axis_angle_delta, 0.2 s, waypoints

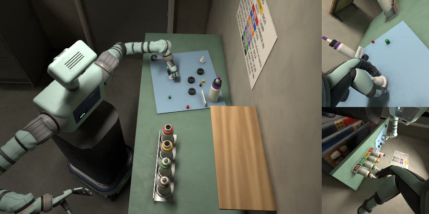R 406 -376 247, 84 9 -53, -10 99 0, 81, tips 13 -10 103, 18 89 104, 3 90 105. L 282 543 33, 0 0 -100, -95 32 0, 38, tips 13 -14 105, 20 -65 105, 6 -64 105. Base. Camera 792 -420 1306, -29 47 -83, 85 53 0

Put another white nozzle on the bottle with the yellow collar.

right position: 0.0 0.0 0.0; thumb: 0.0 0.0 0.0; index: 0.0 0.0 0.0; middle: 0.0 0.0 0.0
left position: 0.0 0.0 0.0; rotation: 0.99 0.05 -0.09 0.2; gripper: 3.4; thumb: 0.0 -0.4 0.0; index: 0.0 0.2 0.0; middle: 0.0 0.3 0.0
base: 0.0 0.0 0.0
